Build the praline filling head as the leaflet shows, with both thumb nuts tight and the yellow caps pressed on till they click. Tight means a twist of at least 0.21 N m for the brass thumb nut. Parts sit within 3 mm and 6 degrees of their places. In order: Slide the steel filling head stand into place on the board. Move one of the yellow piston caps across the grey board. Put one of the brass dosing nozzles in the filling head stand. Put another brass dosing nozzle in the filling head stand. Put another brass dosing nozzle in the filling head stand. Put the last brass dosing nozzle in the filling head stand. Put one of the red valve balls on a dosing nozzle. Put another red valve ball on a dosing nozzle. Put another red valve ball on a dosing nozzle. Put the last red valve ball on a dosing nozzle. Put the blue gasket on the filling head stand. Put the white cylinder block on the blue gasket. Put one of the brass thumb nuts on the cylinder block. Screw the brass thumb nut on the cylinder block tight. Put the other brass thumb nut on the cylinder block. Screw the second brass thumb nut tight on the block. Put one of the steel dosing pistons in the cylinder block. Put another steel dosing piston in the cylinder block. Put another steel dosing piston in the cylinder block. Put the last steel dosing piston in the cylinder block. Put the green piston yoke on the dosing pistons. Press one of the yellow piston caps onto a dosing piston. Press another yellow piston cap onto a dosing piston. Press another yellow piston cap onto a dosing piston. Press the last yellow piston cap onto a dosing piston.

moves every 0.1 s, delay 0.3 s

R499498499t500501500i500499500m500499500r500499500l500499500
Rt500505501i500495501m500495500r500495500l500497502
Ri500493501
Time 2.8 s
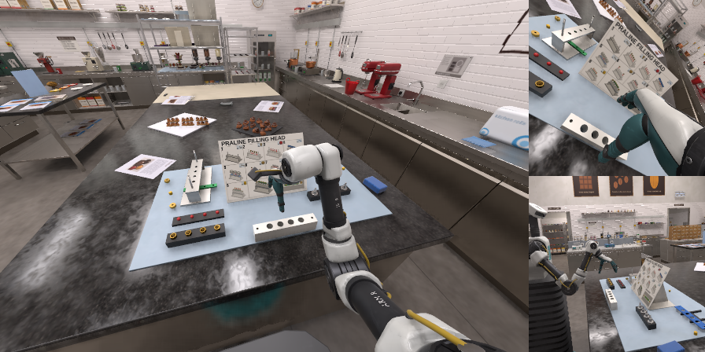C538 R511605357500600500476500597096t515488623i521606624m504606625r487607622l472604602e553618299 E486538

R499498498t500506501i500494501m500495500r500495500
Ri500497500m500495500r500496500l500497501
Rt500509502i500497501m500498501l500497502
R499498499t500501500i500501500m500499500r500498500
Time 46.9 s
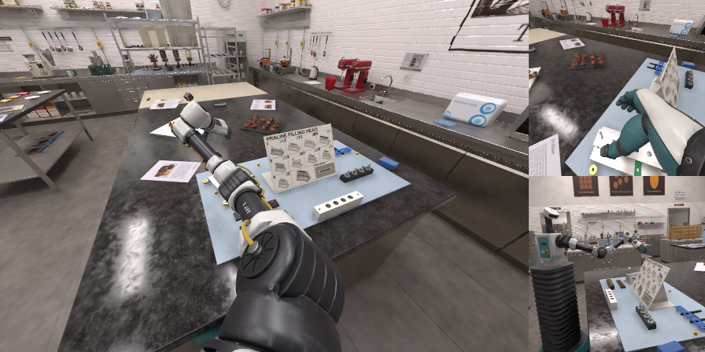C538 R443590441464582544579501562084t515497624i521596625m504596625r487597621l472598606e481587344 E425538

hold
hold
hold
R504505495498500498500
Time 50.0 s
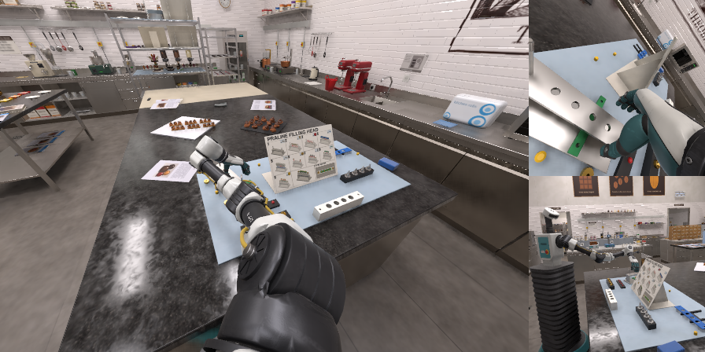C538 R467635423507599492577500564084t515497624i521596625m504596625r487597621l472598606e488597341 E425538

R498517500
R499514499
R501511498500501500500
R501507498
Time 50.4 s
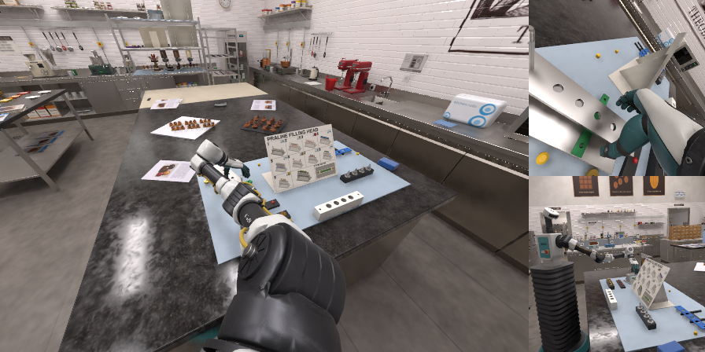C538 R466640423507599492578500563084t515497624i521596625m504596625r487597621l472598606e485597340 E425538

R501504498
hold
hold
hold
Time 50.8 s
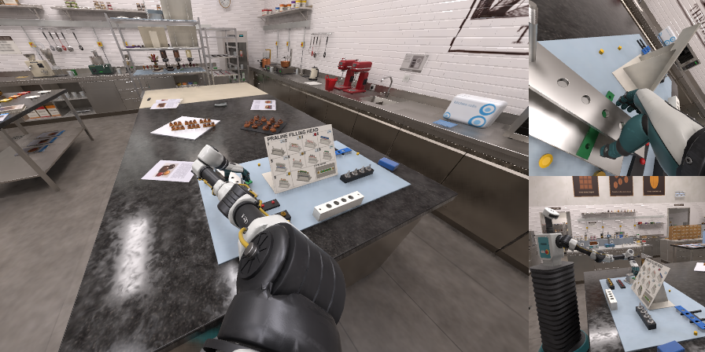C538 R466646423506599491578500563084t515497624i521596625m504596625r487597621l472598606e482597339 E425538

Rt500506500i500494500m500495500r500494500l500496502
hold
Rt500506500i500494500m500495500r500494500l500496502
Rt500505500i500494500m500495500r500494500l500496502
Rt500505500i500494500m500495500r500494500l500496501
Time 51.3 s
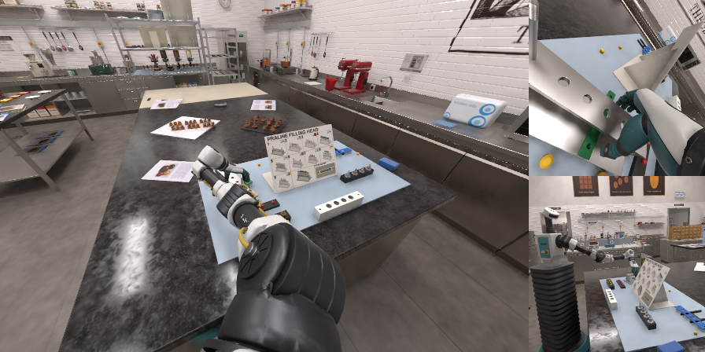C538 R466647423507599491578500563078t515500624i521593625m504593625r488593621l472595607e482597339 E425538

Rt500505500i501494500m500495500r500494500l500495501
Rt500505500i501494500m500495500r500495500l500496500
Rt500505500i500494500m500495500r500495500l500499499
Rt500505500i500495500m500495500r500495500l499502499
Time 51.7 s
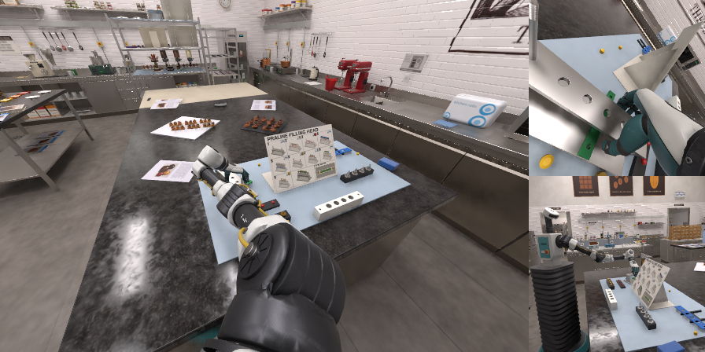C538 R466647423507599491578500563065t515507624i521585625m504587625r488586621l473588610e482597339 E425538

Rt500504500i500495500m500495500r500495500l499503498
Rt500499500i500495500m500495500r500500501l499503498
Rm500495500r500501500l499505498
Ri500501500m500495500l499508498
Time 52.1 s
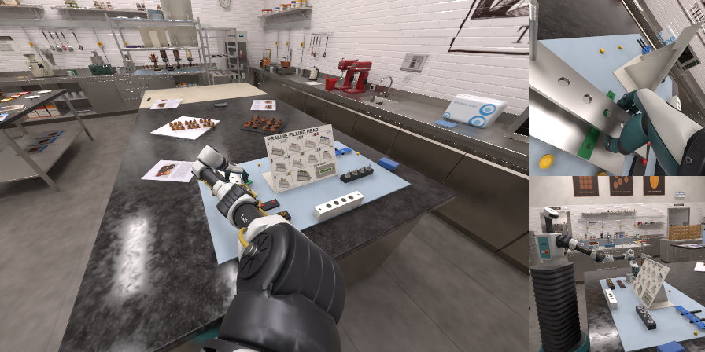C538 R466647423507599491578500563053t515511624i521578625m504581625r488581621l473582611e482597339 E425538

Rm500495500
Rm500495500
Rt500509500i500496500m500499500r500499500
Rt501525496i499487498m500495498r500497500
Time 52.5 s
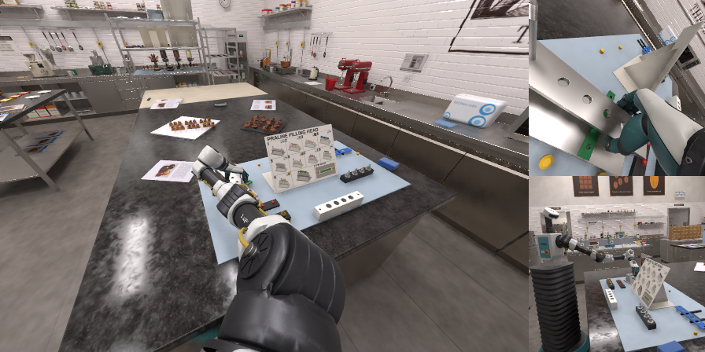C538 R466647423507599491578500563051t515510624i521577625m504575625r487581621l473587610e482597339 E425538

Rt503539491i499480496m500491497r500495500l500499500
Rt503540488i499479495m500489496r500494500l500498501
Rt504539488i500477494m500487496r500493499
R503494499501500500500t503537488i500477494m500489497r500493499l500498501
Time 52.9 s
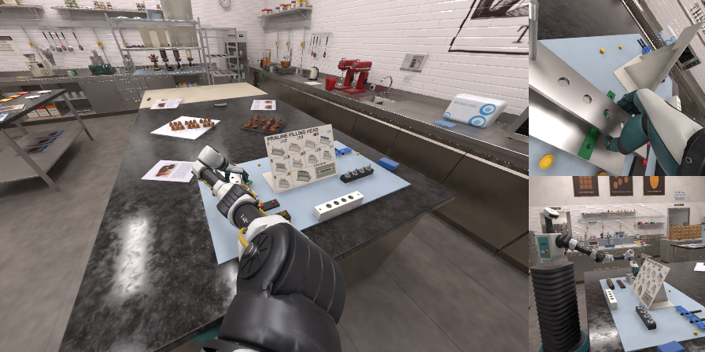C538 R466647423506599491578501563044t515515624i521575625m504573625r487581621l473590609e482597339 E425538

Rm500491498l500499500
Ri499478495r501493499
hold
hold
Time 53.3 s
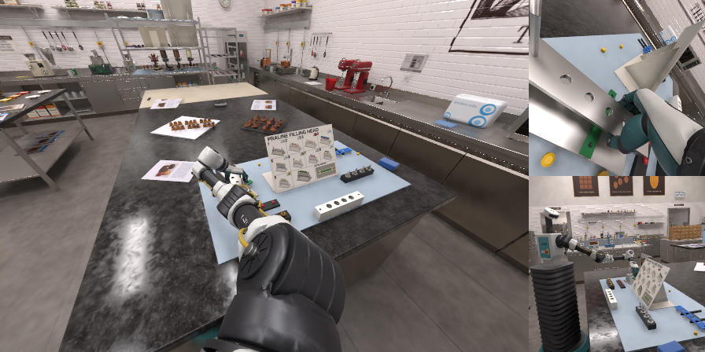C538 R466648423507599491578500563037t515518624i521573624m504568624r487578621l473588610e482598339 E425538

R502491499
R503488499
R503486499500499500500t503538488r500494499l499504499
R505484499501498500500
R507483500501496500500
